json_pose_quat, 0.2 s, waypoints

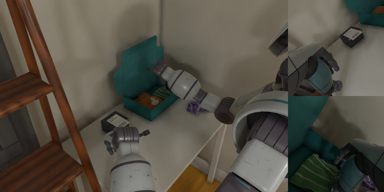R 804 -337 86, 1 -7 -100, 6 -100 7, 57, tips 22 19 153, 30 96 155, 6 97 154. L 605 311 144, 5 -2 -100, -98 19 -5, 29, tips 21 -33 153, 30 -83 154, 6 -83 154. Base. Camera 7 776 999, 55 -60 -58, -74 -67 -1
{"right": {"position": [0.804, -0.337, 0.086], "rotation": [0.035, 0.999, 0.029, 0.002], "gripper": 0.057, "thumb": [0.022, 0.019, 0.153], "index": [0.030, 0.096, 0.155], "middle": [0.006, 0.097, 0.154]}, "left": {"position": [0.605, 0.311, 0.144], "rotation": [0.012, -0.637, 0.770, -0.022], "gripper": 0.029, "thumb": [0.021, -0.033, 0.153], "index": [0.030, -0.083, 0.154], "middle": [0.006, -0.083, 0.154]}, "base": [0.000, 0.000, 0.000]}

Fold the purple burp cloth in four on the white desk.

{"right": {"position": [0.800, -0.328, 0.093], "rotation": [0.039, 0.997, 0.059, 0.006], "gripper": 0.055, "thumb": [0.022, 0.020, 0.153], "index": [0.030, 0.095, 0.155], "middle": [0.006, 0.096, 0.154]}, "left": {"thumb": [0.021, -0.034, 0.153], "index": [0.030, -0.082, 0.154], "middle": [0.006, -0.082, 0.154]}}
